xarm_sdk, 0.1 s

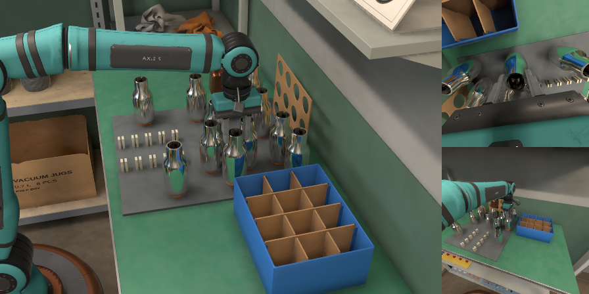R 694 -41 179, 0 0 -100, -100 -1 0, 40. Base. Camera 389 -1082 937, 20 78 -59, 97 -25 0
arm.set_servo_cartesian([694.3, -41.2, 178.9, 180.0, -0.2, -89.4])
arm.set_gripper_position(310)
base.move(0.0, 0.0, 0.0)

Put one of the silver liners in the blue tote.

arm.set_servo_cartesian([694.3, -41.1, 252.8, 180.1, -0.2, -89.4])
arm.set_gripper_position(231)
base.move(-0.1, 0.0, 0.0)
